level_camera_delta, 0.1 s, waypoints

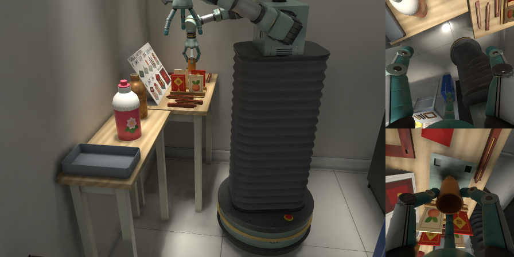R -15 575 2125, 0 100 1, 87 0 -49, 45, tips 0 -30 146, 26 15 146, -26 15 146. L -45 262 1468, 0 100 0, -2 0 100, 142, tips 0 82 147, 71 -41 147, -71 -41 147. Base. Camera 1465, -1 45 89, 100 2 0

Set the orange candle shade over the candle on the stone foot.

R500533500499500500485t500515495i481490492m517489492 L500500500500500500500 B500500500
